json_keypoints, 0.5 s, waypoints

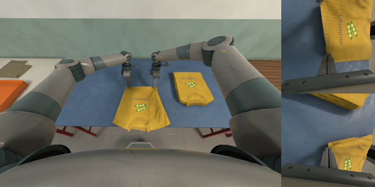R 636 -117 65, -27 0 -96, -96 -1 27, 2. L 636 103 65, -26 -1 -96, -96 -1 26, 4. Base. Head 0 56. Camera 129 0 716, 55 0 -83, 0 -100 0
{"right": {"points": [668.4, -116.9, 180.2, 647.1, -117.0, 61.5, 625.6, -117.1, 67.5]}, "left": {"points": [667.6, 103.8, 180.4, 624.3, 102.8, 67.8, 647.5, 103.2, 61.5]}, "base": [0.0, 0.0, 0.000], "head": [0.001, 0.978]}

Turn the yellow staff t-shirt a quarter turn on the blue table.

{"right": {"points": [699.1, -116.7, 153.7, 677.6, -116.9, 35.2, 657.9, -117.1, 40.5]}, "left": {"points": [698.1, 103.3, 154.6, 657.1, 102.6, 41.4, 677.3, 102.8, 36.0]}, "head": [0.003, 0.978]}
